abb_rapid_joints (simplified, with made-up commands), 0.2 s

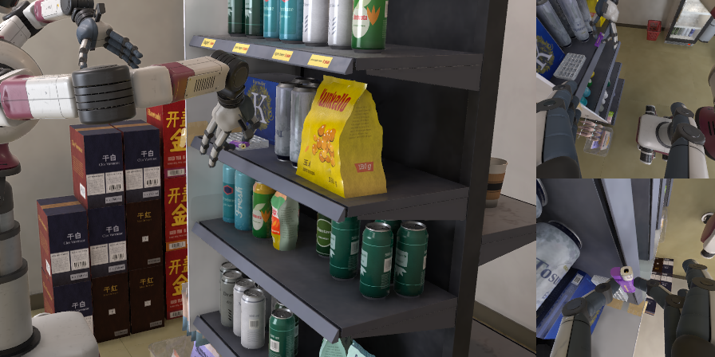R joints 112 70 75 101 115 58 24, 571 -307 301, 36 50 -78, -92 10 -37, 17, tips 0 -17 144, 23 83 142, 0 18 145, -23 83 142. L joints 130 58 86 132 126 47 -98, 364 45 461, 17 -75 -64, -98 -16 -7, 126, tips 0 76 145, 23 -74 147, 0 -74 147, -23 -74 147. Torso joints 254. Camera -81 -1674 630, 46 85 -27, 88 -47 2
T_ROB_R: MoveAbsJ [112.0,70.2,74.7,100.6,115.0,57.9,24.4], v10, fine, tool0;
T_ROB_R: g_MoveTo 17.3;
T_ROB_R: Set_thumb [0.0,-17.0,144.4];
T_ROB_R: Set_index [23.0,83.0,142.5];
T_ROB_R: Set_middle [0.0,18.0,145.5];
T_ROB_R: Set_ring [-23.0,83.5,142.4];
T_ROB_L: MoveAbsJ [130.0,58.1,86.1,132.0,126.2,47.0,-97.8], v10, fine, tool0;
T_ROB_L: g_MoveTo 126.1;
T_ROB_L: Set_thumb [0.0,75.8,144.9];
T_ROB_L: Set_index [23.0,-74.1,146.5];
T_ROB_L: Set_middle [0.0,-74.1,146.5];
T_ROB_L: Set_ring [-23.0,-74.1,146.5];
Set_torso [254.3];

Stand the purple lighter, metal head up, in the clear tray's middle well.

T_ROB_R: MoveAbsJ [114.0,67.7,75.5,105.5,105.1,59.2,26.4], v150, fine, tool0;
T_ROB_R: g_MoveTo 2.3;
T_ROB_R: Set_thumb [0.0,-13.3,143.2];
T_ROB_R: Set_index [23.0,82.9,142.5];
T_ROB_R: Set_middle [0.0,11.6,143.3];
T_ROB_R: Set_ring [-23.0,84.1,142.4];
T_ROB_L: MoveAbsJ [129.9,58.1,86.0,132.0,126.1,47.0,-97.8], v10, fine, tool0;
